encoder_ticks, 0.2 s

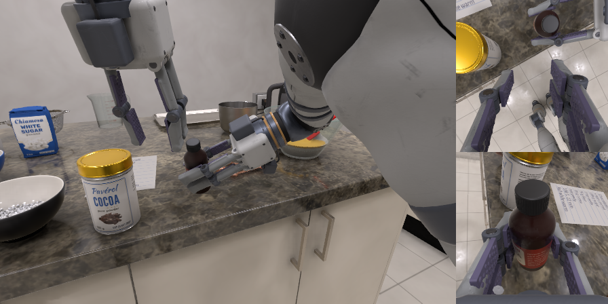R joints 161 -17 -38 95 96 -92 -141, 526 -125 87, 36 80 -48, 93 -25 27, 38. L joints 150 -1 97 55 -70 -99 -146, 455 -61 190, 26 -18 -95, -48 -87 3, 46. Torso joints 377. Camera 151 -36 274, 86 -36 -37, -39 -92 0
3877,1856,1618,3128,3145,1000,446,38,3753,2033,3153,2670,1252,925,384,46,377

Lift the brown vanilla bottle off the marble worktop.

3914,1851,1698,3116,3099,1059,435,22,3739,1991,3136,2583,1226,948,328,46,377
